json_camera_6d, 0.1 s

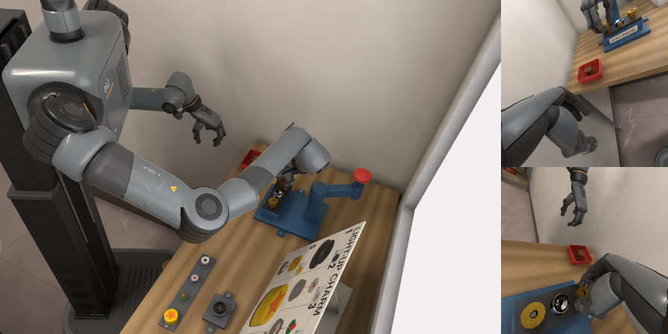R 99 42 1172, -5 70 71, -29 -69 66, 19, tips 16 28 124, 25 63 125, 6 63 124, -13 40 66. L -146 -89 1326, -17 70 69, -98 -7 -17, 40, tips 17 -18 123, 26 -75 124, 6 -75 125, -13 -40 67. Base. Camera 932, 6 -70 -71
{"right": {"position": [0.099, 0.042, 1.172], "rotation": [-0.957, 0.169, -0.236, -0.286, -0.693, 0.662], "gripper": 0.019, "thumb": [0.016, 0.028, 0.124], "index": [0.025, 0.063, 0.125], "middle": [0.006, 0.063, 0.124], "ring": [-0.013, 0.040, 0.066]}, "left": {"position": [-0.146, -0.089, 1.326], "rotation": [0.070, 0.709, -0.702, -0.983, -0.070, -0.168], "gripper": 0.040, "thumb": [0.017, -0.018, 0.123], "index": [0.026, -0.075, 0.124], "middle": [0.006, -0.075, 0.125], "ring": [-0.013, -0.040, 0.067]}, "base": [0.000, 0.000, 0.000]}

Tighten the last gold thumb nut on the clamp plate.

{"right": {"position": [0.099, 0.044, 1.172], "rotation": [-0.991, -0.121, 0.048, 0.119, -0.699, 0.705], "gripper": 0.002, "thumb": [0.020, 0.057, 0.113], "index": [0.024, 0.047, 0.120], "middle": [0.006, 0.051, 0.119], "ring": [-0.013, 0.040, 0.063]}, "left": {"position": [-0.146, -0.089, 1.325], "rotation": [0.070, 0.710, -0.701, -0.983, -0.069, -0.168], "gripper": 0.041, "thumb": [0.017, -0.018, 0.123], "index": [0.026, -0.075, 0.124], "middle": [0.006, -0.075, 0.125], "ring": [-0.013, -0.040, 0.066]}, "base": [0.000, 0.000, 0.000]}
